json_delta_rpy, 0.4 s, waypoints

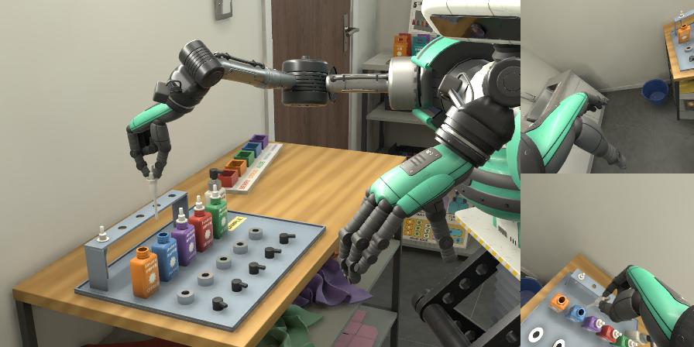R 642 -157 220, 1 -1 -100, 84 -54 1, 0, tips 15 36 124, 16 58 125, 7 44 64, -10 41 57, -22 42 51. L 370 364 274, 0 0 -100, -100 0 0, 96, tips 15 12 123, 21 -106 124, 4 -106 125, -13 -107 122, -28 -104 102. Base. Camera 623 1029 636, -14 -93 -34, -99 16 -3

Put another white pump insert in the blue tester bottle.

{"right": {"position": {"x": -9.2, "y": 6.0, "z": -17.4}, "rotation": {"roll": 0.5, "pitch": 0.5, "yaw": -0.1}, "grip": 0.01, "thumb": {"thumb_x": 1.9, "thumb_y": 13.1, "thumb_z": -4.4}, "index": {"index_x": 2.1, "index_y": -12.9, "index_z": -5.3}, "middle": {"middle_x": 0.0, "middle_y": 0.9, "middle_z": -0.7}, "ring": {"ring_x": -1.0, "ring_y": 0.8, "ring_z": -0.5}, "little": {"little_x": 0.2, "little_y": 0.2, "little_z": -0.7}}, "left": {"position": {"x": 0.3, "y": 0.0, "z": 0.0}}}
